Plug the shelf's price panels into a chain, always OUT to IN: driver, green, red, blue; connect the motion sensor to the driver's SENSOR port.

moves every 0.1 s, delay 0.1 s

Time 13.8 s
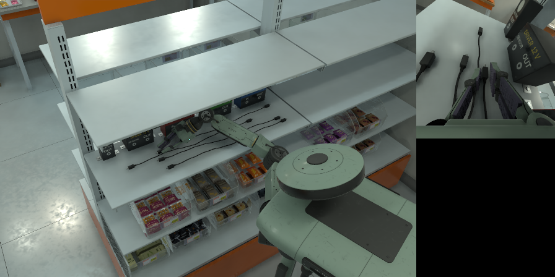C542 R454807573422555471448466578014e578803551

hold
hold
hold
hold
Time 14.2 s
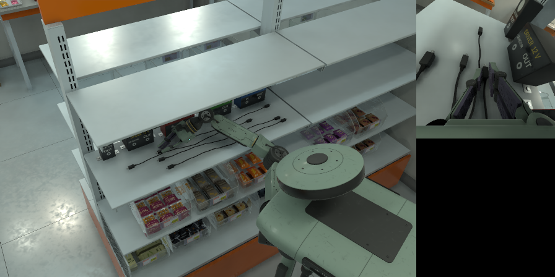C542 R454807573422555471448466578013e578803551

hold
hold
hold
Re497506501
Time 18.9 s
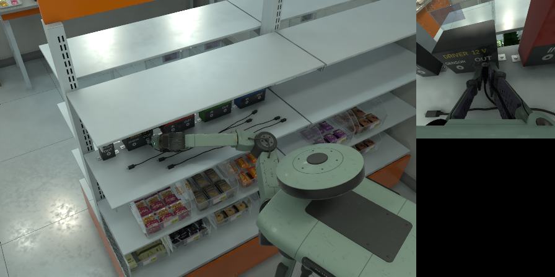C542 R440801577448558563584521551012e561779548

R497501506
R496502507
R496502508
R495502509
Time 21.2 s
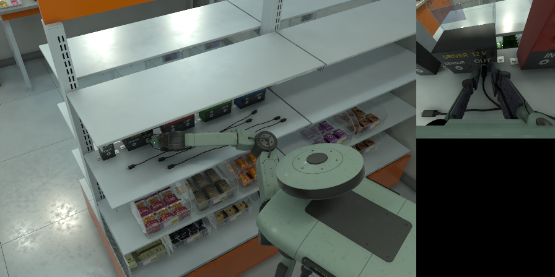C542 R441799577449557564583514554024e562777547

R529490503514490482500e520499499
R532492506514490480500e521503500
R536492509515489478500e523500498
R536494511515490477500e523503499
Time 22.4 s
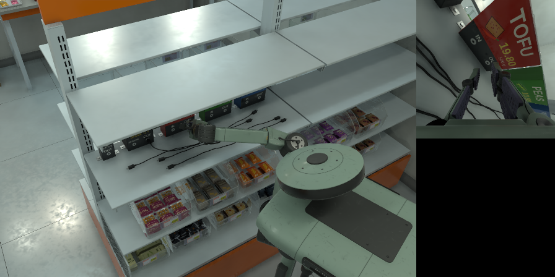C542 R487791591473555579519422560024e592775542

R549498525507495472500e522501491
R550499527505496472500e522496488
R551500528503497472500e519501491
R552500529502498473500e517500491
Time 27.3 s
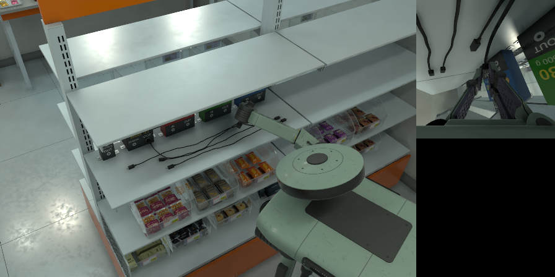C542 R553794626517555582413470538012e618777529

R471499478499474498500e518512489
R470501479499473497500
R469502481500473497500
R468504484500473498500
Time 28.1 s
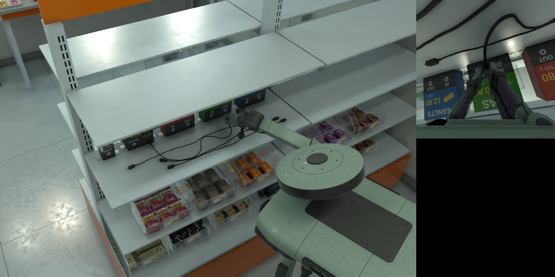C542 R527796611461557572408478467012e627785524

R479512511501487500500
R487510511501492500500
R495505505
hold
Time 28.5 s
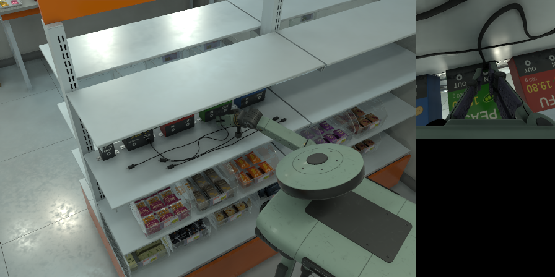C542 R518801614448557563416479449012e624791529

R500499500
hold
hold
hold
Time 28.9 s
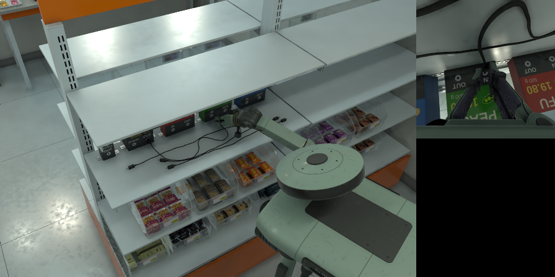C542 R518801614447557563417479449012e623792529

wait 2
R497500505
R493500511
R492501514499501500500
R492501513
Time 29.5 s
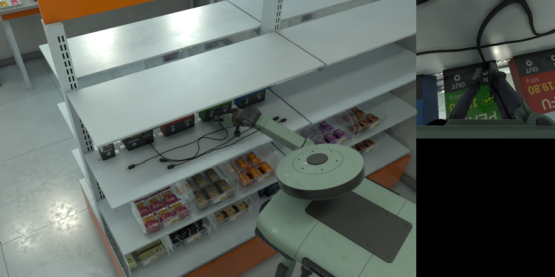C542 R517801617447557563417479449012e622792531

R494501510
R496500506
R498500505
R497500505
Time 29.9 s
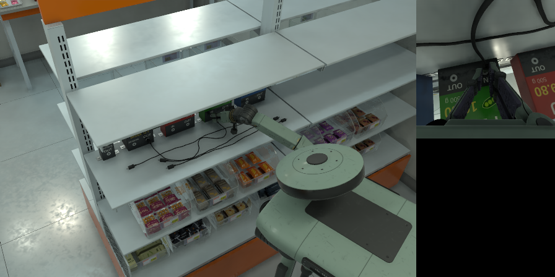C542 R514801621448558563416479450012e618791534

R497501505
R496501505
R496502506
R495502507501500500500
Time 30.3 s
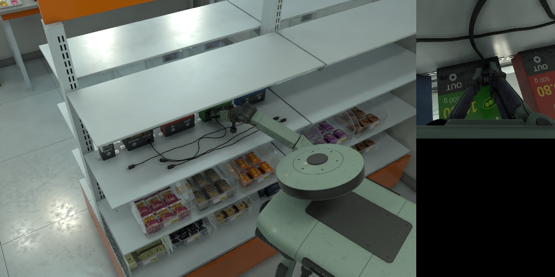C542 R513801622448558563416479450012e616791535

R495503507
R494503508
hold
hold
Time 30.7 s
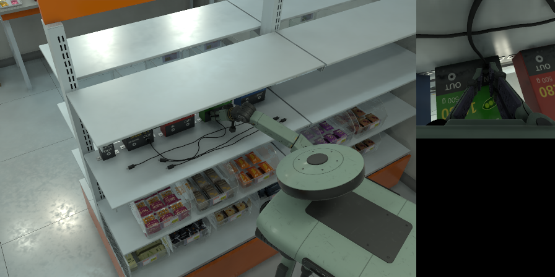C542 R513801624448558563416479450012e615791535

R497503503
R498503501
R499502500
R500501499
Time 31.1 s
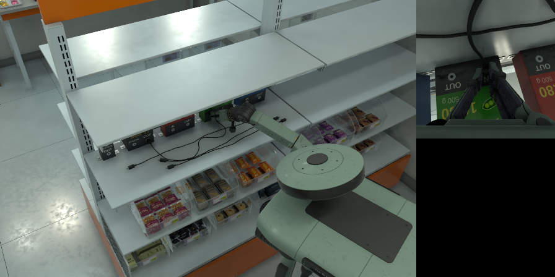C542 R513801624448558563416479450012e615791535

hold
R500500499
hold
hold
R500500498499500500512
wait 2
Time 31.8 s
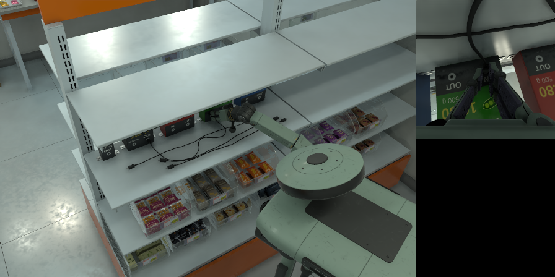C542 R513801624448557563416479450012e616791535

R500500500
hold
hold
R503497497
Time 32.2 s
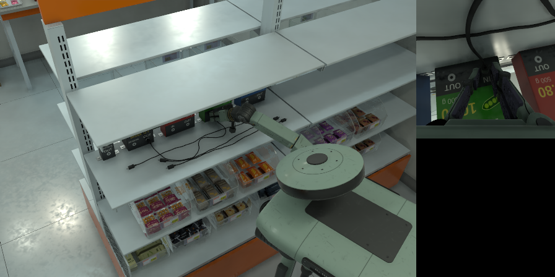C542 R513801623448558563416479450024e616791535

R507492490500501500500
R513486483501504501500
R519481479501508503500
R526480481500513504500
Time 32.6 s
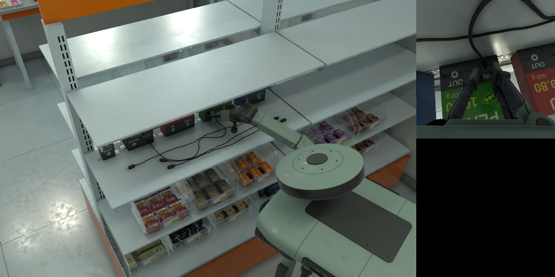C542 R515798619449557564415479452024e619789532

R531482486500519506500
R532489493499523506500
R530497501498524505500
R527506507498523504500
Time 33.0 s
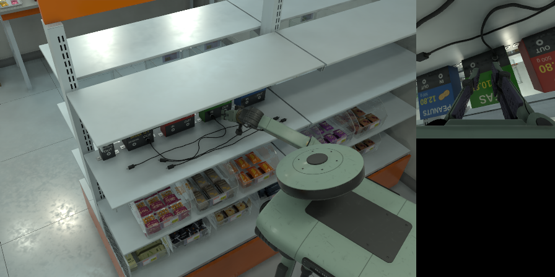C542 R528791613462554576408472474024e626783524

R523514509498521504500
R516518508498515502500
R509520505498510501500
R504516503499506501500
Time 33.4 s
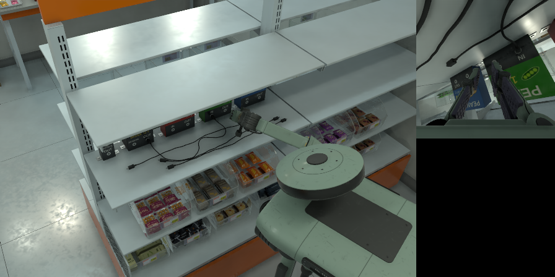C542 R537796616483555582406466502024e626781524

R501508501
hold
hold
hold
R502502502499503500500
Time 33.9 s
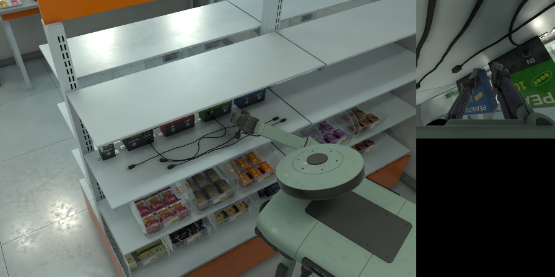C542 R538800617486555582406466508024e625781525

R507505507497509499500e490498509
R513507514495518499500e480495516
R518507517494527499500e470490521
R522504515495534499500e463486522
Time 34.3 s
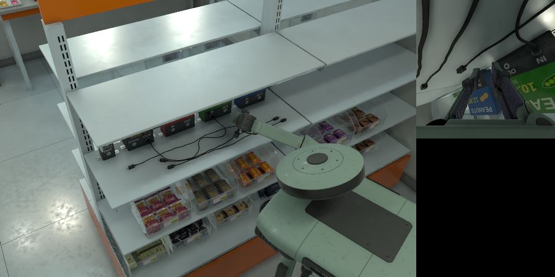C542 R541801620497558581408467521024e621781528

R523496510498537499500e458484521
R521489503502538498500e456484519
R516483497505535497500e459485515
R511482493506529497500e466488511
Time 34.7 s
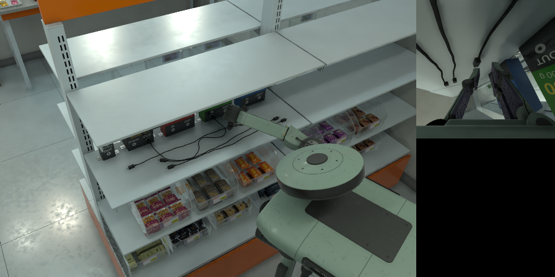C542 R550801625537561570430469564024e605775536

R507486493505520498500
hold
R501498499501503500500
hold
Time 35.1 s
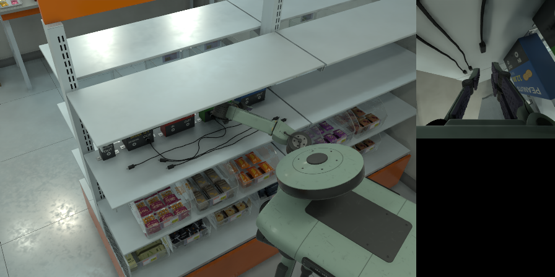C542 R554795623558555560451466580024e595771539

hold
R500501500
R500506500
R499513500500500499500
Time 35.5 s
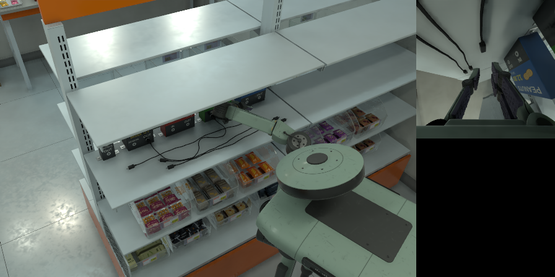C542 R554795623558555559451465580024e595771539

R498517502
R498518503
R498516504
R498514503
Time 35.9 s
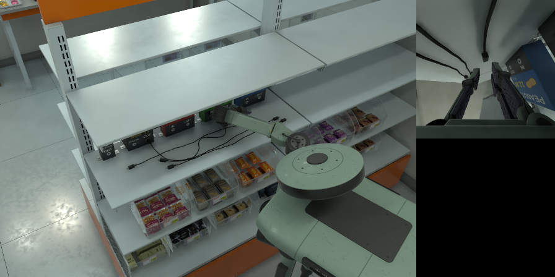C542 R553802623559555559451466580024e594774541

R498511503
R499509503
R499506502
R499505501
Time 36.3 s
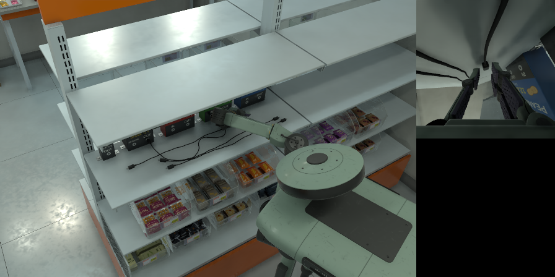C542 R552807625559555559451466580024e594776542

hold
R500501501
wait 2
R500501500500500500476
hold
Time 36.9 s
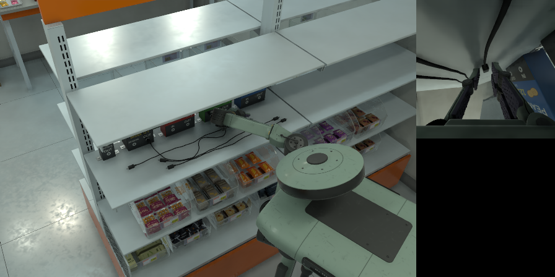C542 R552808625559555559451466580024e593777542

hold
hold
hold
hold
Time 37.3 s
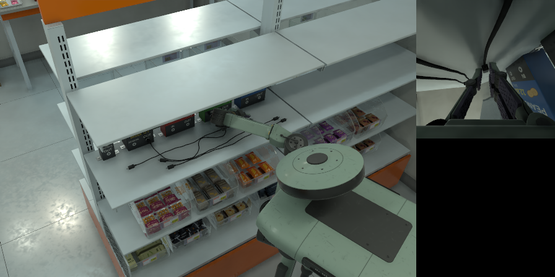C542 R552808625559555559451466580014e593777542

R500501500
hold
R500501500
R500497499
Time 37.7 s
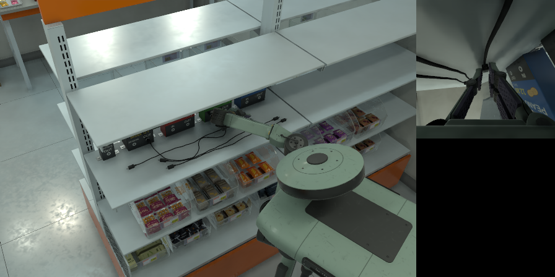C542 R552807625559555559451466580013e593777542

R501493498499499500500
R502488498499496499500
R502483497500492499500
R502481495501487499500
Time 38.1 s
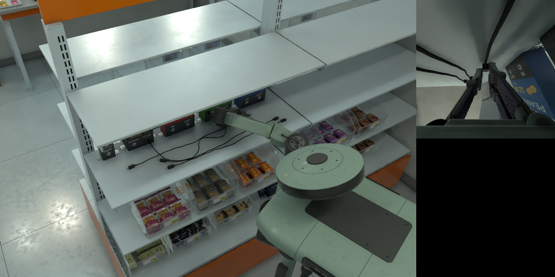C542 R552805624558555560449467579012e595775541

R502482494500483499500e530494483
R502485493500479498500
R502487492500477498500
R501490491501477498500e539514481
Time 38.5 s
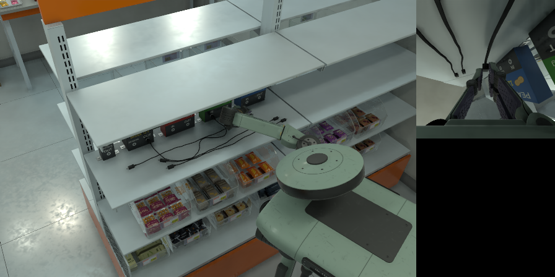C542 R553797621540553575428468562012e610771532

R500492492500477499500e537523484
R499495494500477499500e534520482
R498496494500477498500e531516480
R497497494500476498500
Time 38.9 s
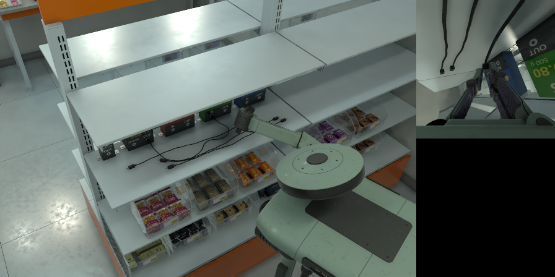C542 R553794618518552583413469538012e621778526

R495498496500476498500
R494499497500476498500e521513482
R492501497499476498500e517510484
R490502499499477498500e513512489
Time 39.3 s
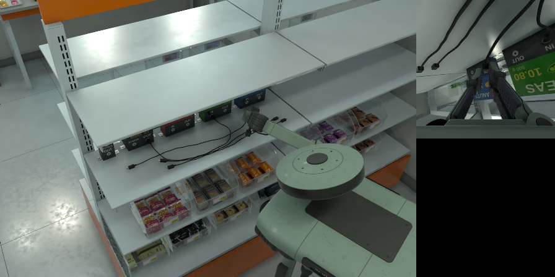C542 R551793616490552585404473506012e632784519

R487504502499477498500
R483507505499477498500
R480509508499477497500
R478512512498479497500
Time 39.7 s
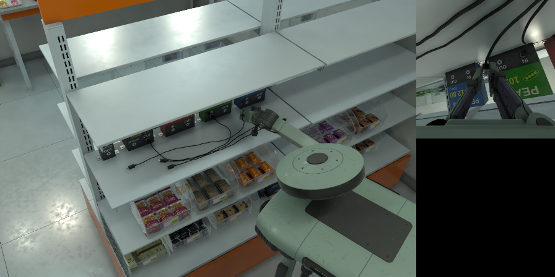C542 R546794617465554576406476474012e635789517

R478513516498483497500
R481513517499488497500
R487510514500493498500
R493505508
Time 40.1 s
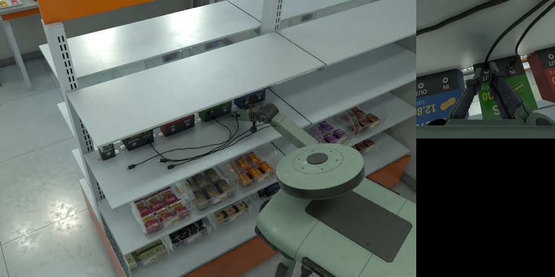C542 R537800623449558564415479452012e629795524

R498502503501499500500
hold
hold
R497499505
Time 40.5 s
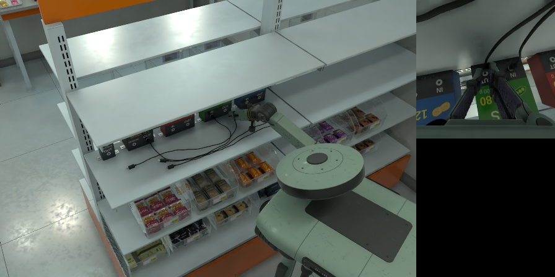C542 R535801625448558563416480449012e628796526

R494499511
R492500514
R492501514
R494500510
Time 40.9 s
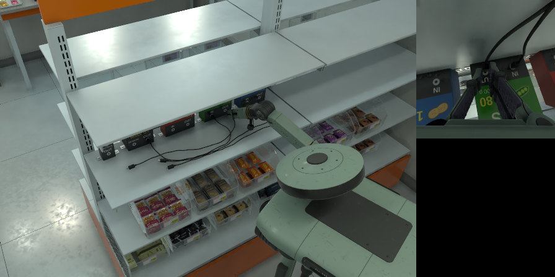C542 R533801629448558563416480449012e625796529

R495500507500500501500
R497500505
R497500504
R498500504
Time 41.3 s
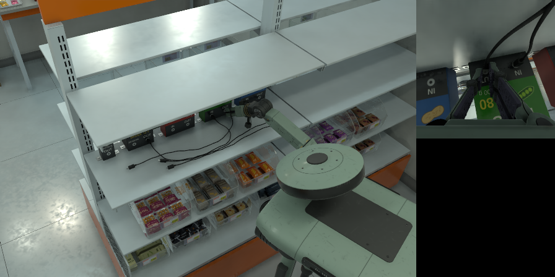C542 R531801632447558562417479449012e622796531

R498500505
R497502506
R496502507
R495502508
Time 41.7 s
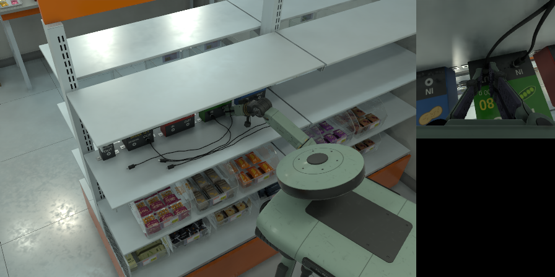C542 R530801633447558562417479449012e621796532

R495502508
R495502507
hold
R497502503
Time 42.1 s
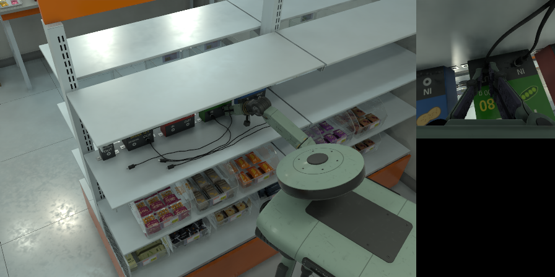C542 R530801634448558562417479449012e619795533

R499502500
R500502499
R500501498
R500500498
